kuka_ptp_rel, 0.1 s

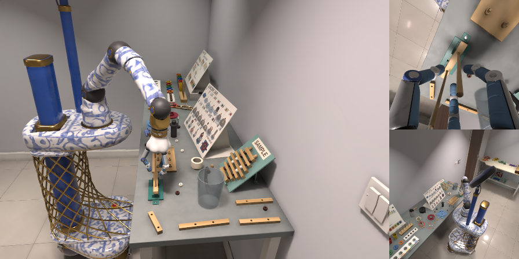R joints 46 42 -11 80 5 59 -58, 377 -437 110, -5 -1 -100, 100 2 -5, 43, tips 0 -29 147, 25 15 147, -26 14 147. Torso joints 573. Base. Camera 384 -1266 701, 14 88 -45, 99 -13 5

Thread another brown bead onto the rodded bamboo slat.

PTP_REL {A1 0.02, A2 -1.40, A3 -0.14, A4 -1.14, A5 -0.25, A6 2.52, A7 0.01}
